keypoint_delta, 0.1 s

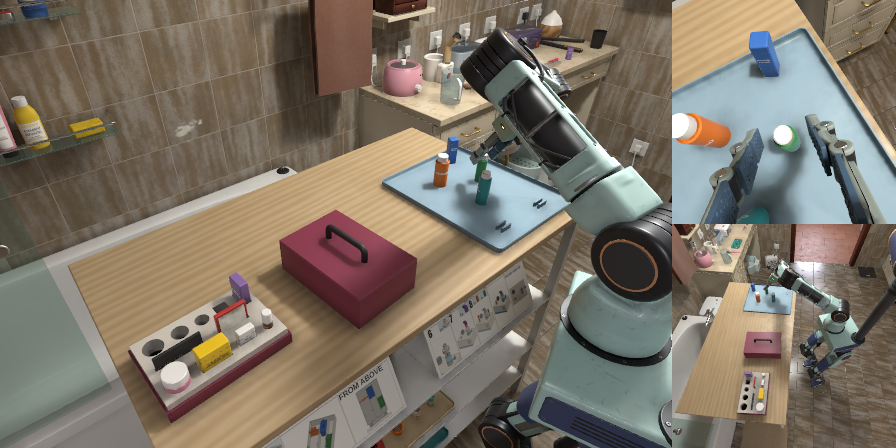R 401 614 1139, -25 84 48, 90 1 44, 53. Base. Camera 706, -2 60 80, 100 3 0

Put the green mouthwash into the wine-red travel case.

R500509500
